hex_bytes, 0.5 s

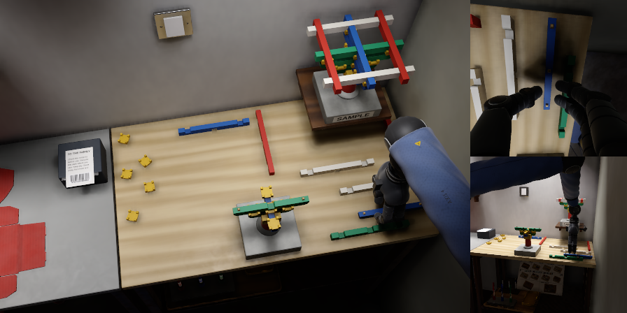R 376 1290 530, 2 100 -5, 17 -6 -98, 22, tips 0 -23 177, 15 22 178, -15 22 178. Base. Camera 1343, -1 88 47, 100 1 0

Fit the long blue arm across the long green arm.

7F07E794B7F47FD7FFDAB800800800800800800800800800800800800
